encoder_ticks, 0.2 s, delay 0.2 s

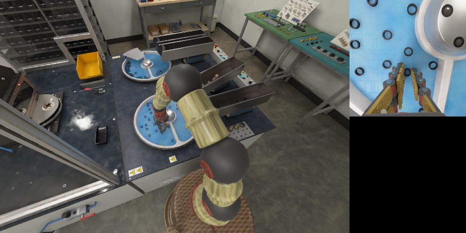R joints -9 20 39 92 0 29 2, 556 81 20, 0 0 -100, 11 -99 0, 14. Torso joints 263. Base. Camera 47 169 902, 55 -20 -81, -33 -94 0
1949,2275,2495,3090,2048,2379,2076,14,263,0,0,2048

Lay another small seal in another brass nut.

1950,2260,2489,3099,2046,2392,2076,10,263,0,0,2048
